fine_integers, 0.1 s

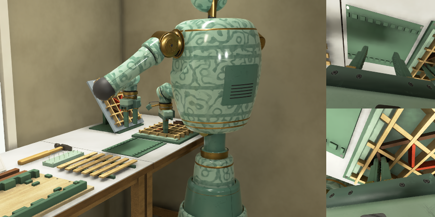R 316 66 29, 0 0 -100, 96 -29 0, 5. L 272 286 113, 0 0 -100, 47 -88 0, 60. Base. Camera -1448 1177 569, 83 -52 -20, -53 -85 0
31580,6566,2893,25205,18715,-22,495,27190,28603,11287,30469,7621,-56,6032,0,0,0

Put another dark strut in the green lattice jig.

31553,6496,2956,25212,18714,-16,1995,27199,28586,11292,30468,7614,-83,6032,-5,5,3
